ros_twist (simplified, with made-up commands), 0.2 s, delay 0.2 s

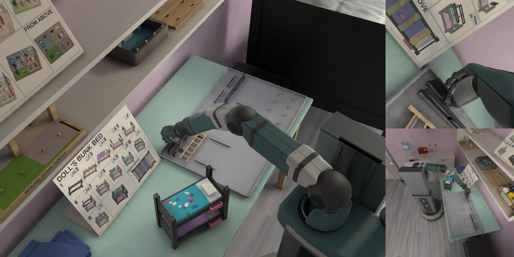R -22 -715 39, -25 -6 -97, 21 -98 0, 13, tips 15 33 124, 24 61 126, 6 61 125. Base. Camera 804 187 1508, -48 -45 -75, -68 73 -1

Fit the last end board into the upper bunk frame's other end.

twist: {linear: {x: 0.000, y: 0.000, z: 0.000}, angular: {x: 0.00, y: 0.00, z: 0.00}}
gripper: {position: 0.001}
thumb: {thumb_x: 0.000, thumb_y: 0.000, thumb_z: 0.000}
index: {index_x: 0.001, index_y: -0.014, index_z: -0.004}
middle: {middle_x: 0.000, middle_y: -0.013, middle_z: 0.001}
cmd_vel: {linear: {x: 0.000, y: 0.000}, angular: {z: 0.00}}
